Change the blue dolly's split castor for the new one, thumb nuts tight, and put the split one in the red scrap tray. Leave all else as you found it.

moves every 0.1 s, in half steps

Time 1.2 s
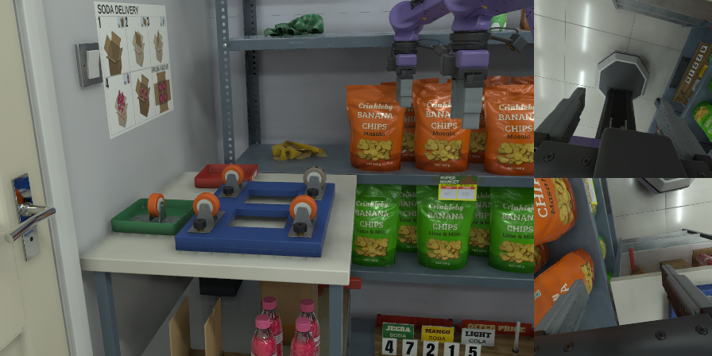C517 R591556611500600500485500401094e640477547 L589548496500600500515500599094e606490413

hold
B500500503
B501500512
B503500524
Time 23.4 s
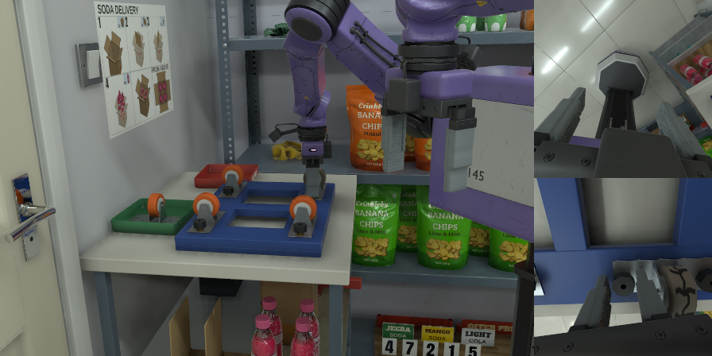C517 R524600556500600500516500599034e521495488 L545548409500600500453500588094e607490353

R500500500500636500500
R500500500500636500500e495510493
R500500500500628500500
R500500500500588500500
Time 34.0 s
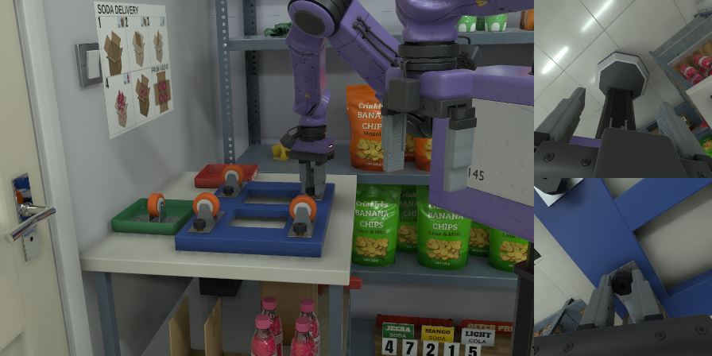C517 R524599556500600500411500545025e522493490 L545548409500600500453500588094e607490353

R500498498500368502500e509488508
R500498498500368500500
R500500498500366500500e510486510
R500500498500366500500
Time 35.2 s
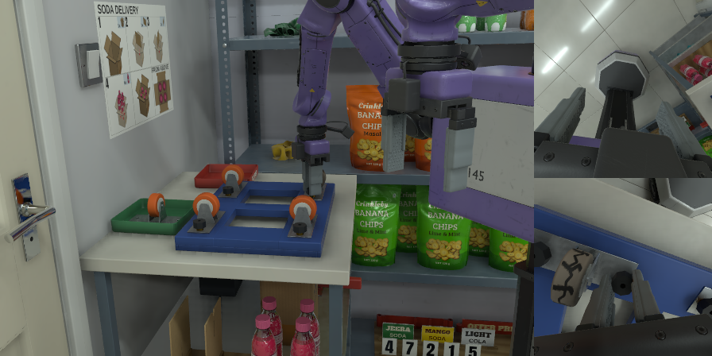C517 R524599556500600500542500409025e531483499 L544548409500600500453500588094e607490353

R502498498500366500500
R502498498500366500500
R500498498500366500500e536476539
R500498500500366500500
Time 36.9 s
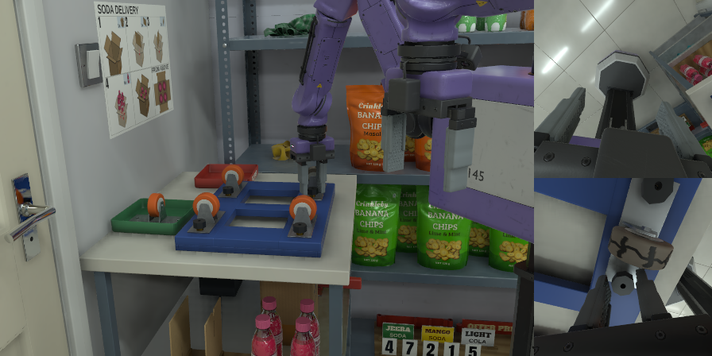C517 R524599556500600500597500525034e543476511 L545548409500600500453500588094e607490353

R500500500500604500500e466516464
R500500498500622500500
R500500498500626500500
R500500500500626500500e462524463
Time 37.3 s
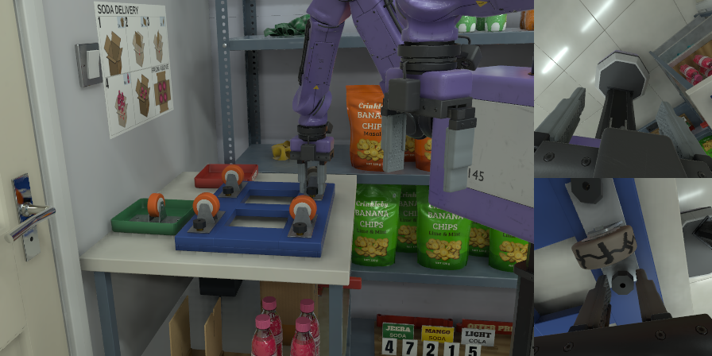C517 R524599556500600500591500458034e537479505 L544548409500600500453500588094e607490353

R502500500498626500500
R500500502500626500500e463526467
R500500500500604500500
R500500500500562500500
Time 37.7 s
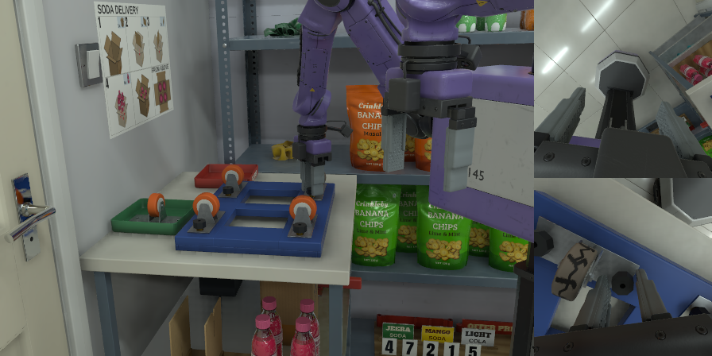C517 R524599556500600500538500408034e531483499 L544548409499600500453500588094e607490353

hold
hold
R502500500500500500466
R500500500
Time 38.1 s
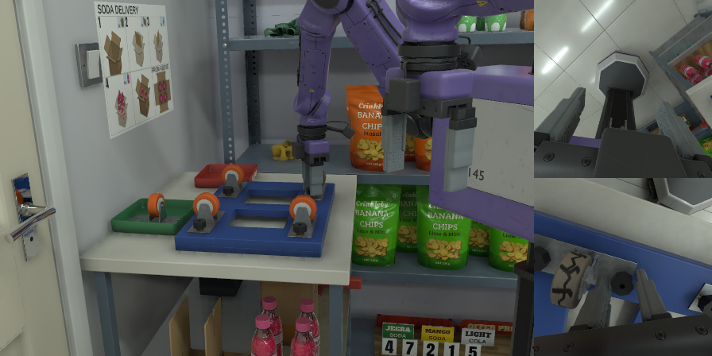C517 R524599556500600500528500404026e531483498 L545548409500600500453500588094e607490353

hold
hold
R500500500500476500500
R500500500500436500500e512490512
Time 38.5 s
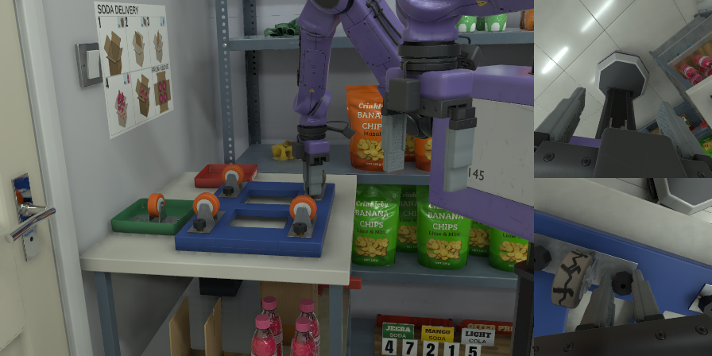C517 R524599556500600500531500405025e531483499 L545548409500600500453500588094e607490353

R500500500500398500500
R500500500500380500500
R500500500500376500500e533478532
R500500500500374500500
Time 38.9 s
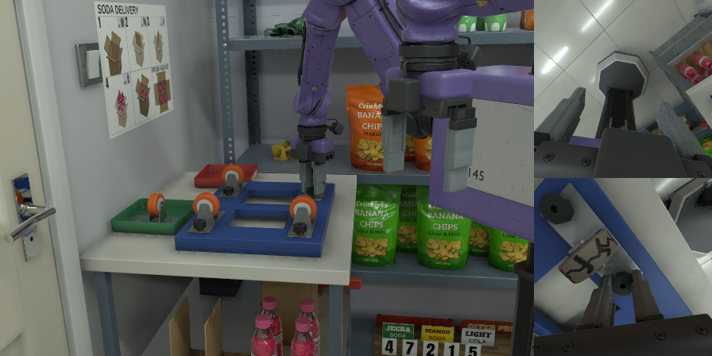C517 R524599556500600500583500444025e536480504 L545548409500600500453500588094e607490353

R500500500500374500500e535480532
R500500498500374500500
R500498500500392500500
R500496500500426500500
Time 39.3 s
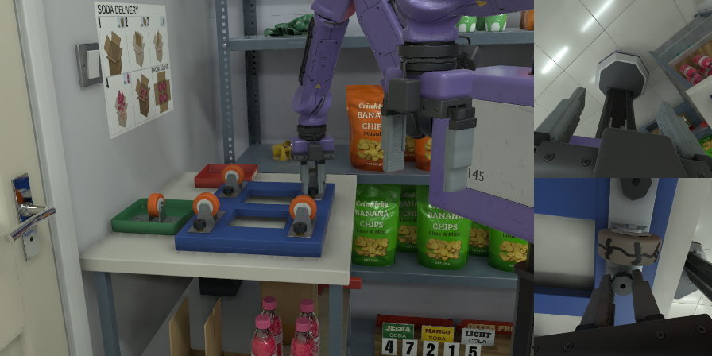C517 R524599556500600500599500517025e542476510 L544548409500600500453500588094e607490353

R500494500500462500500
hold
R500498498500496500500
hold
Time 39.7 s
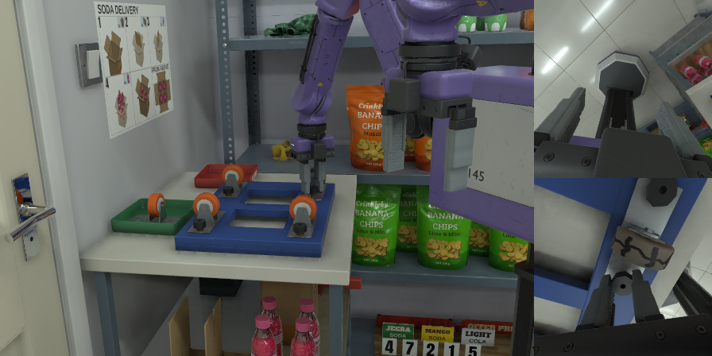C517 R524598556500600500594500533025e544475511 L544548409500600500453500588094e607490353

R500500500
Re495502495
hold
hold
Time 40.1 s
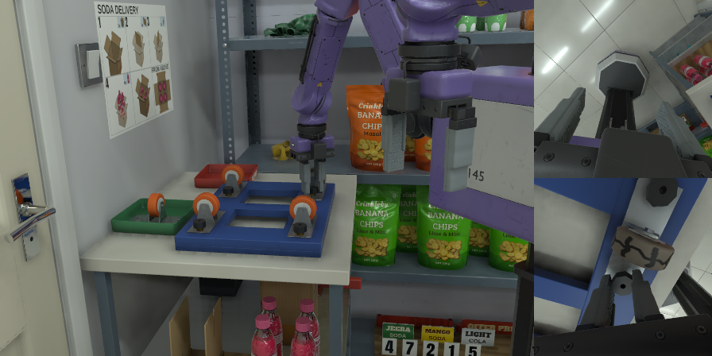C517 R524598556500600500594500533025e544475511 L545548409500600500453500588094e607490353

hold
R500492500500532500500
R498484498500564500500
R492478488500592500500e480510442
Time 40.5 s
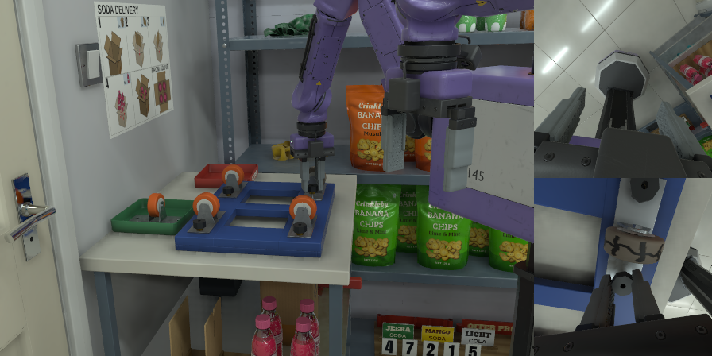C517 R524597556500600500599500510025e543476508 L545548409500600500453500588094e607490353

R480478476500604500500e474516429
R464486461500614500500e469524420
R452494449500618500500e470530418
R449504444500620502500e472532424
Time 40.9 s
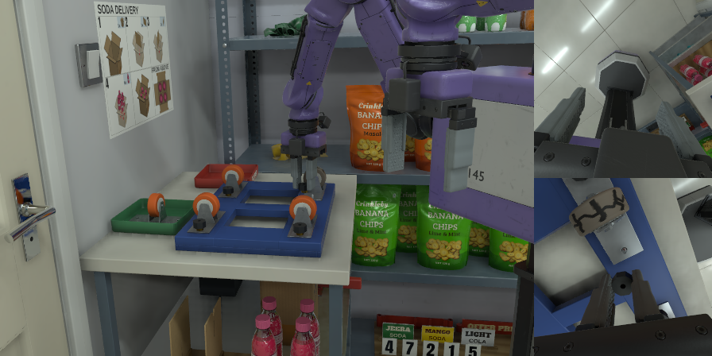C517 R518594549500600501583500444025e538480494 L545548409500600500453500588094e607490353

R452510447498618502500e475532435
R466520462498612502500e473532457
R479528478498600502500e471528479
R491530492500574500500
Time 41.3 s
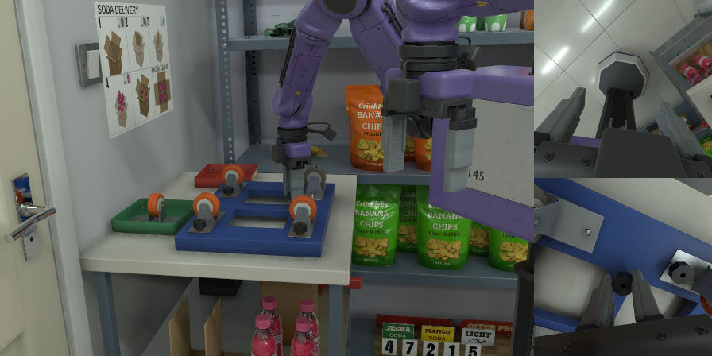C517 R512598543500600500530500405025e533485485 L545548409500600500453500588094e607490353

R496526497500546500500
R500514500500522500500
R500506500500508502513
hold
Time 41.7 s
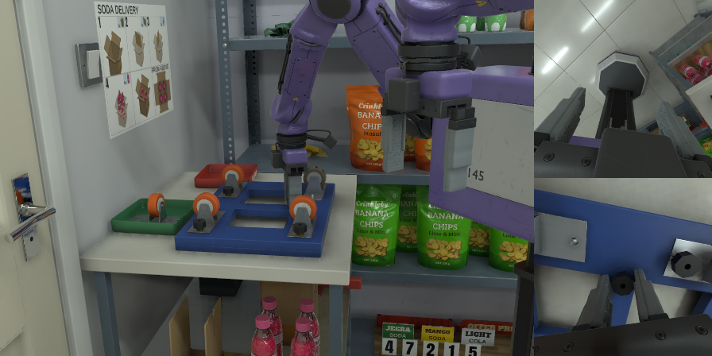C517 R512601543500600500516500401038e530487485 L544548409500600500453500588094e607490353

hold
hold
hold
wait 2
R500492500500534500500
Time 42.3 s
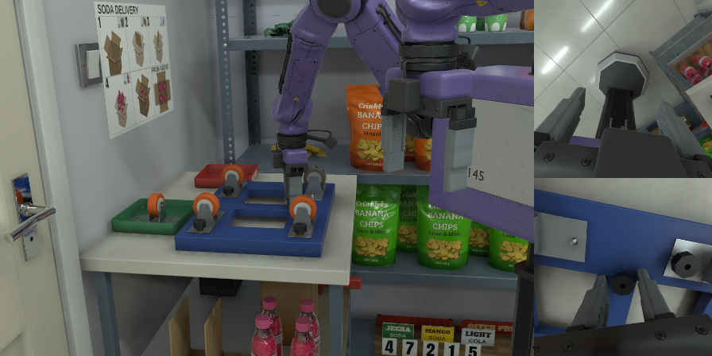C517 R512601542500600500516500401038e531487485 L545548409500600500453500588094e607490353

R500482500500568500500e504508476
R500466500500598500500e508510463
R502452500500608500500e515508458
R502438500498618500500e522506457
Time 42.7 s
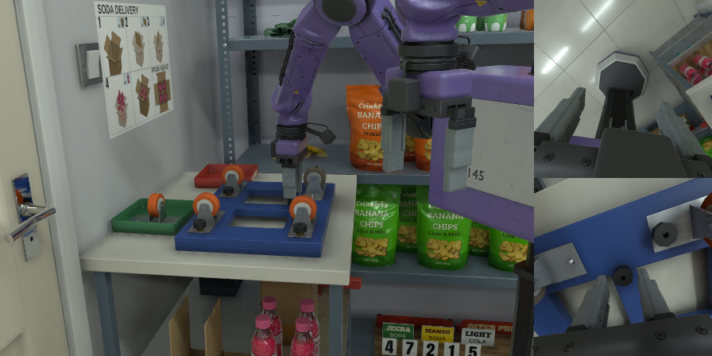C517 R512594543500600500459500409038e532488480 L544548409500600500453500588094e607490353

R503430505498624500500e525504462
R510436524498630500500e510506479
R521452544500634500500e489506502
R530474564500638498500e467508527
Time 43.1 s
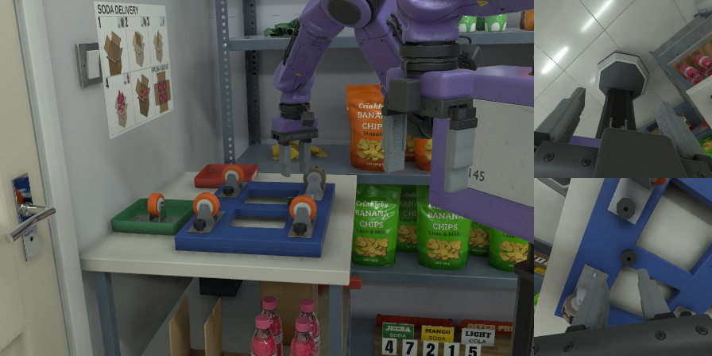C517 R514584547499600500406500466038e534489475 L545548409499600500453500588094e607490353

R532490574498640498500e453512547
R535498579498642500500e450514554
R535500579500642500500e451516559
R537500577502640500500e457516562
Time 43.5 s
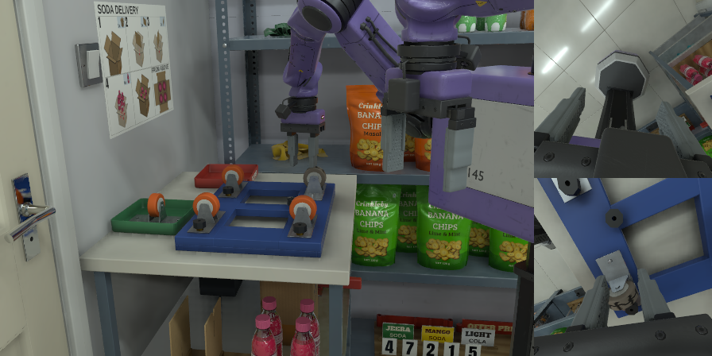C517 R520583561500600499414500550038e526491485 L544548409500600500453500588094e607490353

R537500577502638498500e458518566
R535500577502636498500e464518569
R533500577500630498500e468518568
R529500568502624500500e475518563
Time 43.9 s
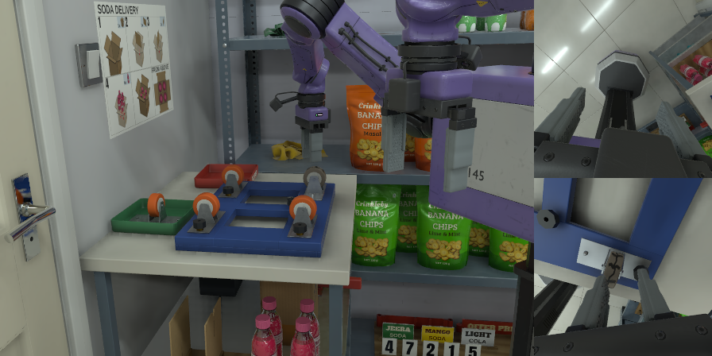C517 R526583575500600499479501598038e519494497 L544548409500600500453500588094e607490353

R527502555502618500500e479518551
R518506538502610500500e484516536
R512510522502598500500e486516524
R505508509500566500500
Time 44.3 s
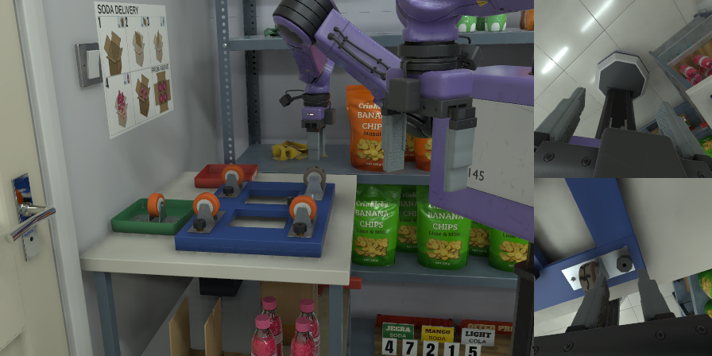C517 R529584581500600500543500590038e516497505 L545548409499600500453500588094e607490353

hold
hold
R500500500
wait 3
R500502500
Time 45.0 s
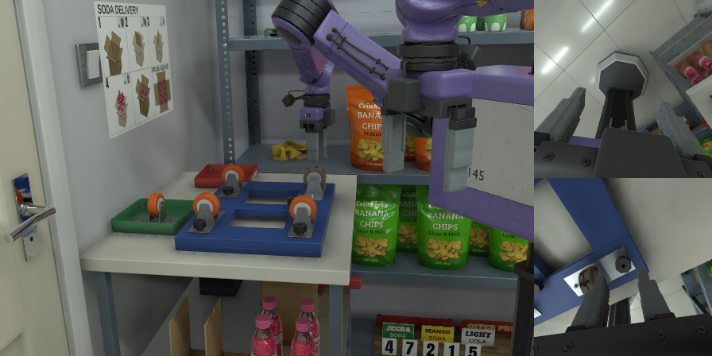C517 R529585581500600500550500587038e516497505 L544548409500600500453500588094e607490353

hold
hold
hold
R500516500500504500497
R500536500500508500500
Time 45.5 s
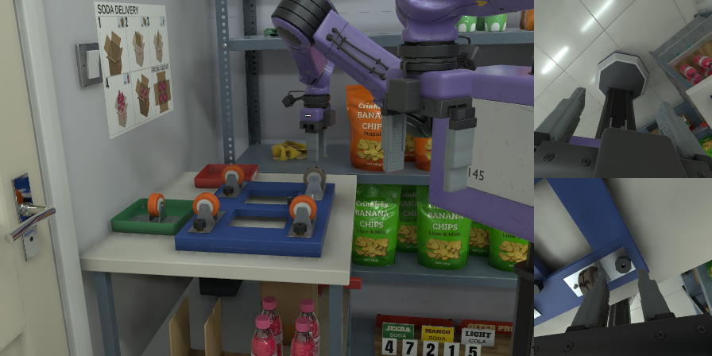C517 R529585581500600500550500587035e516498506 L545548409500600500453500588094e607490353

R502558500500512500500
R502570500500512500500
R502564498e484524522
R500550498
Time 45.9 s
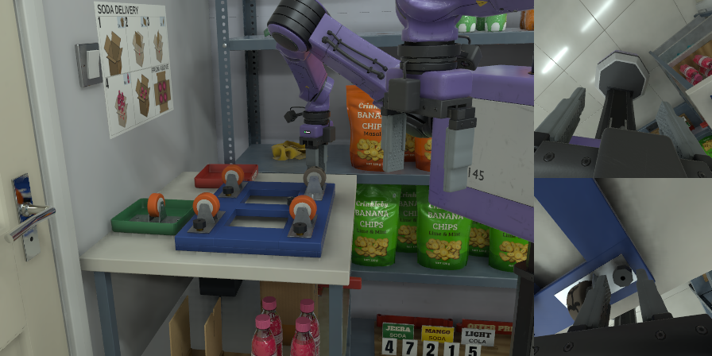C517 R529597582500600499556501583035e513501510 L544548409500600500453500588094e607490353

R500528498
hold
hold
R500500500500500500465
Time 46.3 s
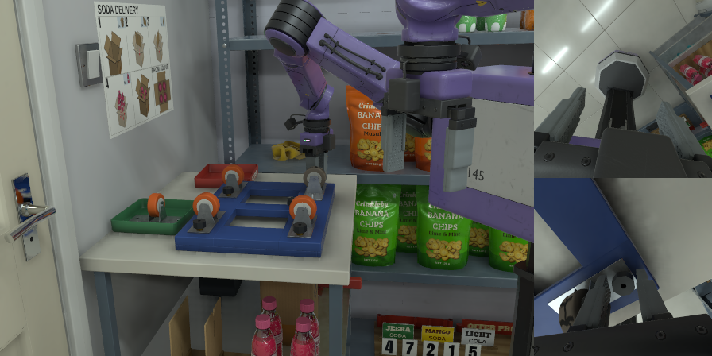C517 R530600581500600500556500583035e512502511 L544548409500600500453500588094e607490353

hold
hold
hold
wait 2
R500500500500454500500
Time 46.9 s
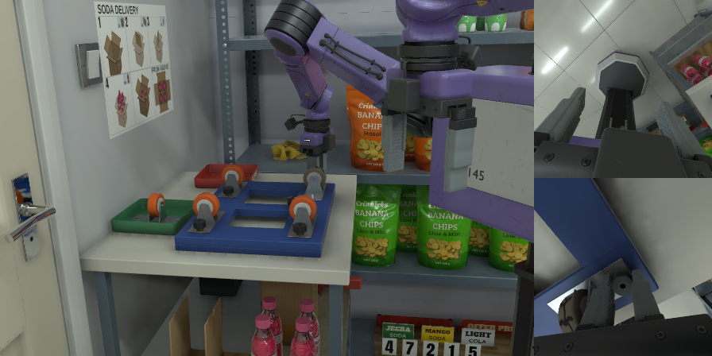C517 R530600581500600500556500583025e512502511 L545548409500600500453500588094e607490353

R500500500500408500500e502496500
R500500500500372500500
R500500500500364500500e504496501
R500500500500362500500
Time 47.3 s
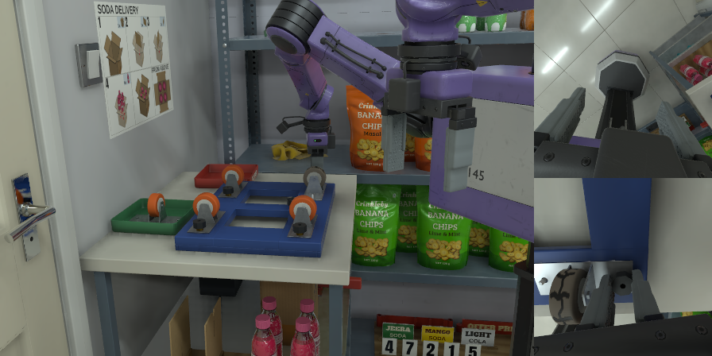C517 R530600582500600500495500600025e513501512 L545548409500600500453500588094e607490353

R500500498500364500500e504494501
R500500498500364500500
R500500498500364500500e504494503
R500500498500364500500
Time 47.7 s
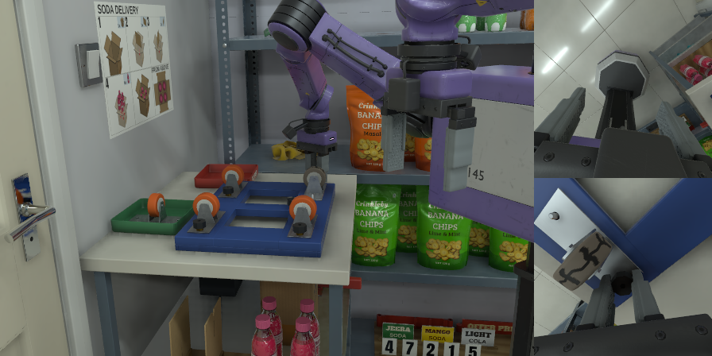C517 R530600582500600500422500563025e514500512 L545548409500600500453500588094e607490353

R500500498500364500500e506492503
R500500498500364500500
R500500498500364500500e509490506
R500500498498364500500
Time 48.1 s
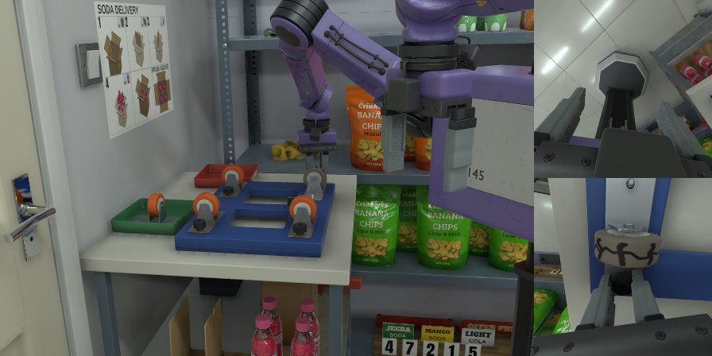C517 R529600582500600501401500484025e515498513 L544548409500600500453500588094e607490353

R500500498498364500500e509490506
R500500498498364500500
R500500498500364500500e511488508
R502500498500366500500
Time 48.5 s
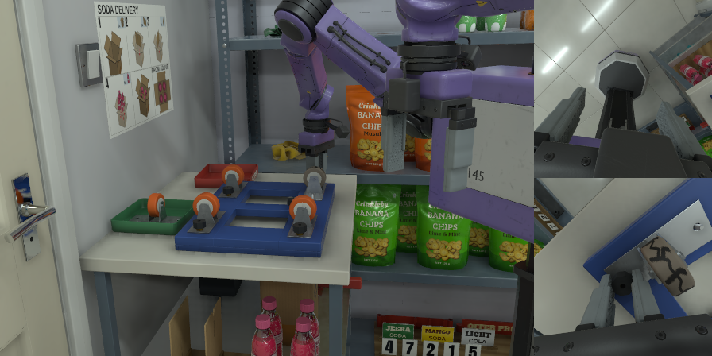C517 R529600582500600500446500416025e518496514 L544548409500600500453500588094e607490353

R502500498500366500500e515484509
R502500498500364500500
R502500498500364500500e516484511
R502500498500364500500
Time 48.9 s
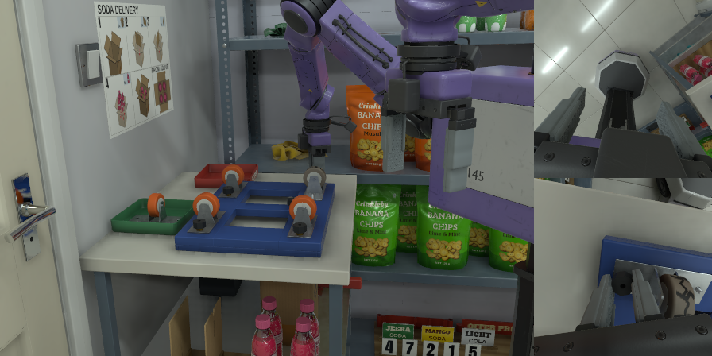C517 R529600581500600500525500403025e521493516 L544548409500600500453500588094e607490353

R502500498500364500500
R502500498500364500500e526478515
R502500500500372500500
R502500500500410500500
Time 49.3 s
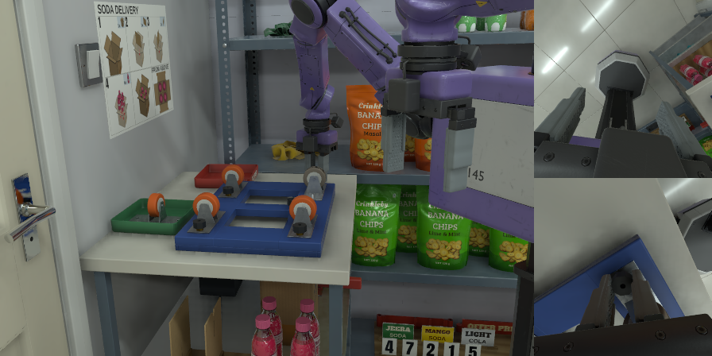C517 R529600581500600500588500453025e525489519 L544548409500600500453500588094e607490353

hold
hold
hold
hold
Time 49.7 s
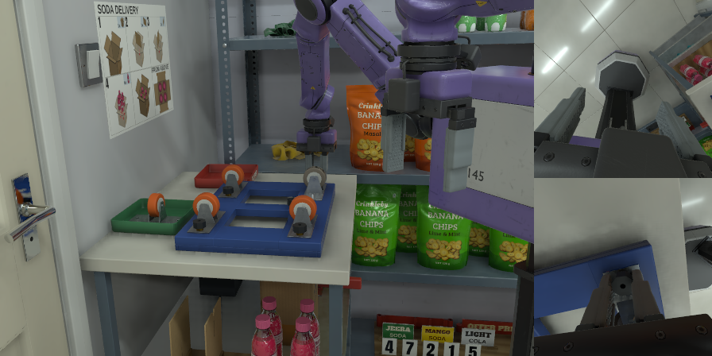C517 R529600581500600500596500471025e526488520 L544548409500600500453500588094e607490353

R500500500500500500510
R500500500500500500509
hold
hold
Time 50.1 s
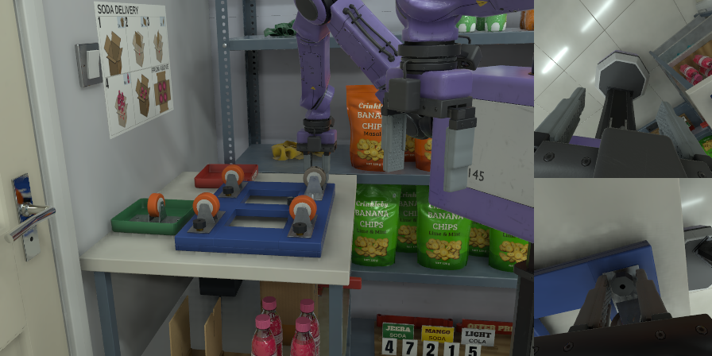C517 R530600581500600500596500471034e526488520 L545548409500600500453500588094e607490353

R500498500500524500500
R500498500500566500500e482514487
R500500500500602500500
R500500500500622498500
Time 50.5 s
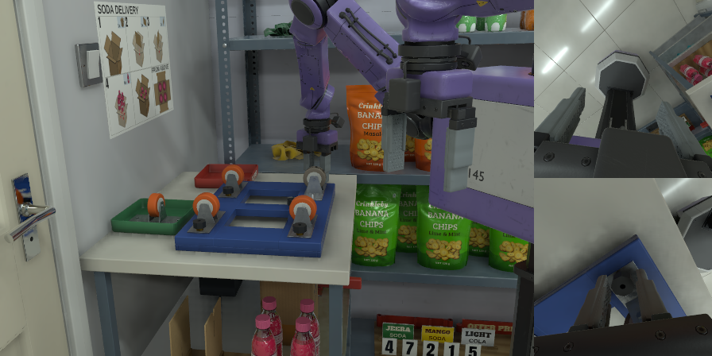C517 R529600581500600500576500435034e524490518 L545548409500600500453500588094e607490353

R500500500500626500500e474522485
R500500500500628500500
R502500498500628500500
R500500500500628500500e482520489
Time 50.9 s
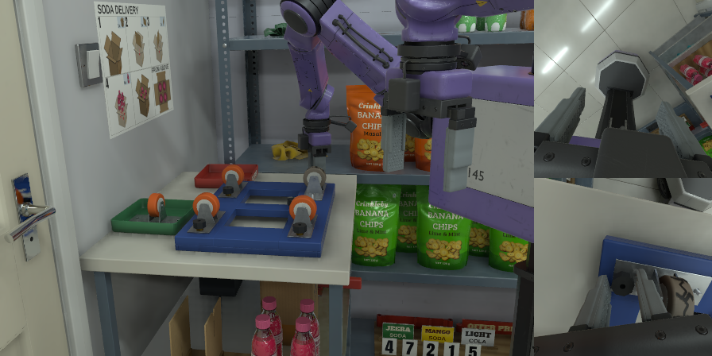C517 R529600581500600500508500400034e520493516 L544548409500600500453500588094e607490353

R500500500500626500500
R500500500500626500500e483520491
R500500500498626500500
R502500500500628500500e487516494
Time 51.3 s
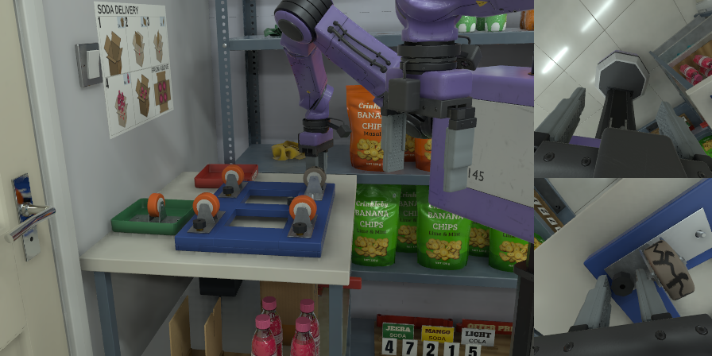C517 R529600581500600500436500423034e517496514 L544548409500600500453500588094e607490353

R500500500500628502500
R500500500500628500500e487514492
R500500500500628500500
R500500500500628500500e489514494
